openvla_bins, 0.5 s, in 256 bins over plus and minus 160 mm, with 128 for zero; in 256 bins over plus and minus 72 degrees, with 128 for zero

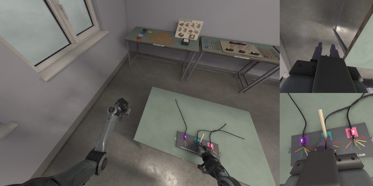R 463 395 720, 24 -13 96, 94 27 -19, 8. L -126 201 841, 0 58 81, 95 26 -19, 30. Base. Camera 867, 0 -59 -81

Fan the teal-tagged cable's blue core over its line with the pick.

124 127 130 128 134 137 0 128 128 128 128 128 128 81 128 128 128
